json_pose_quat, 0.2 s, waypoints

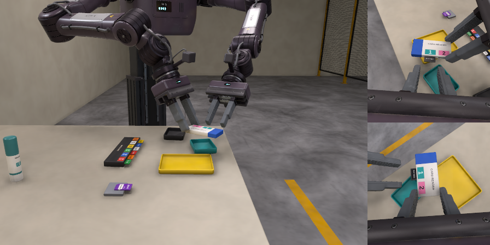R 603 -228 84, 45 22 -87, 43 -90 0, 41. L 618 -151 84, 34 -68 -65, -90 -43 -1, 32. Camera 1196 -629 294, -81 52 -28, 54 84 0
{"right": {"position": [0.603, -0.228, 0.084], "rotation": [0.058, -0.943, -0.211, -0.251], "gripper": 0.041}, "left": {"position": [0.618, -0.151, 0.084], "rotation": [0.220, 0.768, -0.484, 0.358], "gripper": 0.032}}

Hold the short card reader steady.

{"right": {"position": [0.603, -0.228, 0.085], "gripper": 0.031}, "left": {"position": [0.618, -0.152, 0.084], "rotation": [0.226, 0.765, -0.485, 0.358]}}
